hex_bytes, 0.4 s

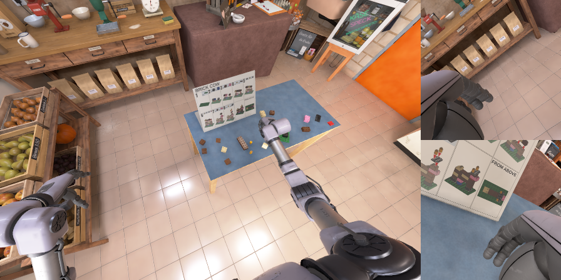R 328 765 480, -1 100 0, 3 0 100, 42, tips 15 19 124, 23 75 126, 5 75 126, -11 40 66, -27 38 59. L -457 535 80, 0 100 0, 39 0 -92, 96, tips 15 12 123, 26 -105 124, 5 -106 125, -16 -106 122, -40 -102 103. Base. Head -23 62. Camera 842, 0 88 47, 100 0 0

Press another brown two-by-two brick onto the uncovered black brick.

C9375787381F7EE4938FF800800800800800800800800800800800800800800800800800800800800800000800800800800800800800800800800800800800800800800800800800800
